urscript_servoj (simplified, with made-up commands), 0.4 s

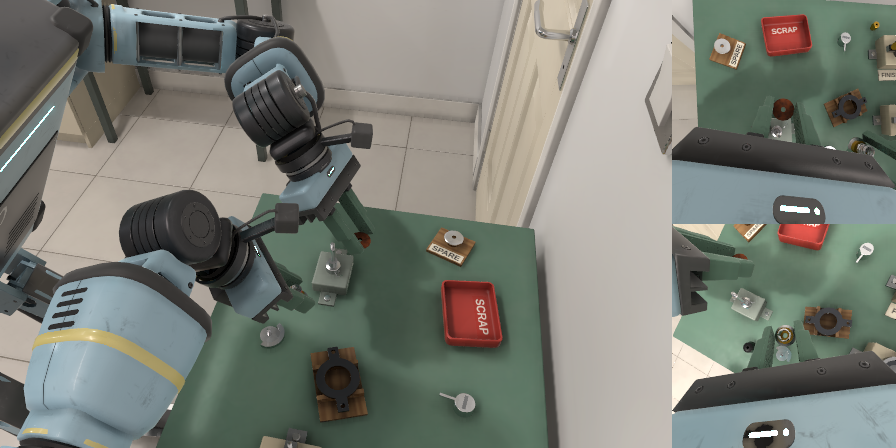R joints 117 36 -84 124 -120 74 56, 504 -53 109, 47 32 -82, 56 -83 0, 28. L joints 104 26 -69 110 49 -90 -123, 571 50 109, 54 -17 -82, -31 -95 0, 28. Torso joints 344. Base. Camera 609 -444 662, -10 68 -73, 99 13 -1
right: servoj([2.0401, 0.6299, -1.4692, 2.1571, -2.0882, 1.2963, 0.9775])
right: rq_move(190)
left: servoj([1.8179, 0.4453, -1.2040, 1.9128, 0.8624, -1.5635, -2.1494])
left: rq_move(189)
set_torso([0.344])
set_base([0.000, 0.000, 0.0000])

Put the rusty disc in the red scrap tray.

right: rq_move(255)
left: servoj([1.8840, 0.2304, -1.2243, 1.4586, 0.7779, -1.5041, -2.1486])
left: rq_move(255)
